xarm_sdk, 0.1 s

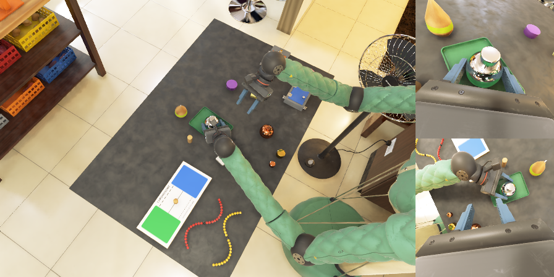R 750 134 226, 5 53 -85, 100 -9 0, 50. L 857 196 22, 70 -47 -54, -55 -83 0, 77. Camera 474 747 1246, 26 -35 -90, -75 -66 5
right.set_servo_cartesian([750.4, 133.9, 226.0, 179.9, -32.1, 85.1])
right.set_gripper_position(384)
left.set_servo_cartesian([856.5, 195.8, 21.6, 179.7, -57.3, -33.3])
left.set_gripper_position(592)

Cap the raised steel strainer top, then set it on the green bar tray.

right.set_servo_cartesian([750.8, 133.6, 226.4, 179.9, -32.1, 85.1])
left.set_servo_cartesian([856.5, 196.5, 21.8, 179.6, -57.3, -33.2])
left.set_gripper_position(700)
